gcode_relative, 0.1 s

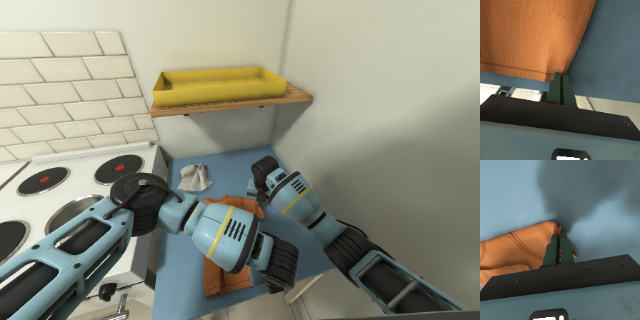R 547 -111 825, 4 -2 -100, -29 -96 1, 4. L 297 -89 817, 14 1 -99, 16 -99 1, 3. Base. Head -3 40. Camera 157 -4 1397, 76 -4 -65, -5 -100 0

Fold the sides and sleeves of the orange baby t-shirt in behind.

T1 G91 G1 X-0.5 Y2.2 Z4.5 A-0.4 B-0.9 C0.6 S6.1
T2 G91 G1 X0.0 Y0.9 Z1.7 A-0.5 B0.0 C0.0 S4.7
